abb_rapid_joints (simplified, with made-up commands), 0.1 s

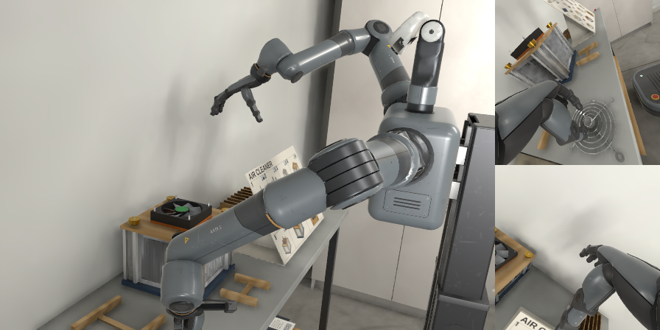R joints 142 72 -122 123 90 -58 79, 560 -121 422, 0 0 -100, 100 -6 0, 96, tips 17 -27 116, 31 121 114, 6 122 115, -20 122 112. L joints 52 99 -87 99 148 -42 -93, 422 430 54, 0 -1 -100, -40 91 -1, 21, tips 17 -20 124, 26 -71 125, 6 -44 75, -13 -41 66. Torso joints 748. Base. Camera 62 1182 697, 32 -90 -29, -94 -35 6
T_ROB_R: MoveAbsJ [141.6,71.6,-122.0,123.4,90.4,-57.7,78.7], v10, fine, tool0;
T_ROB_R: g_MoveTo 96.0;
T_ROB_R: Set_thumb [17.0,-26.7,115.7];
T_ROB_R: Set_index [30.7,120.7,114.0];
T_ROB_R: Set_middle [5.6,122.2,115.1];
T_ROB_R: Set_ring [-19.5,122.0,111.9];
T_ROB_L: MoveAbsJ [51.9,98.7,-87.1,98.8,148.1,-41.8,-92.6], v10, fine, tool0;
T_ROB_L: g_MoveTo 21.0;
T_ROB_L: Set_thumb [16.8,-20.2,123.8];
T_ROB_L: Set_index [25.7,-71.5,125.3];
T_ROB_L: Set_middle [5.6,-43.9,74.7];
T_ROB_L: Set_ring [-13.1,-40.6,66.2];
Set_torso [747.6];
Set_base [0.0,0.0,0.0];

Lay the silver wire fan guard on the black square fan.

T_ROB_R: MoveAbsJ [141.6,71.5,-122.0,123.4,90.4,-57.6,78.9], v10, fine, tool0;
T_ROB_R: Set_thumb [17.0,-29.7,113.9];
T_ROB_R: Set_index [30.4,120.7,114.0];
T_ROB_R: Set_middle [5.6,122.3,114.7];
T_ROB_R: Set_ring [-19.9,121.5,112.1];
T_ROB_L: MoveAbsJ [51.5,98.0,-87.1,98.2,148.3,-41.6,-93.0], v30, fine, tool0;
T_ROB_L: g_MoveTo 21.3;
T_ROB_L: Set_thumb [16.7,-20.5,123.8];
T_ROB_L: Set_index [25.9,-71.7,125.3];
T_ROB_L: Set_middle [5.6,-43.1,75.5];
T_ROB_L: Set_ring [-13.4,-40.7,65.7];
